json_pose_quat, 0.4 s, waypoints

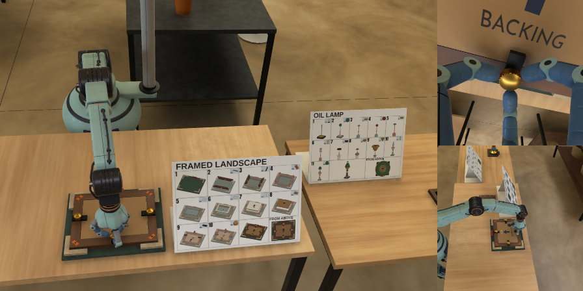R 649 60 46, 0 -1 -100, 24 97 -1, 29, tips 0 -23 133, 20 11 132, -20 11 132. Base. Camera 1521 153 1221, -72 18 -67, 16 98 8
{"arm": {"position": [0.649, 0.060, 0.046], "rotation": [0.002, 0.121, 0.993, -0.003], "gripper": 0.029, "thumb": [0.000, -0.023, 0.133], "index": [0.020, 0.011, 0.132], "middle": [-0.020, 0.011, 0.132]}, "base": [0.000, 0.000, 0.000]}

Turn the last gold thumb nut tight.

{"arm": {"rotation": [0.002, -0.344, 0.939, -0.001], "thumb": [0.000, -0.023, 0.132], "index": [0.019, 0.011, 0.132], "middle": [-0.019, 0.011, 0.132]}}
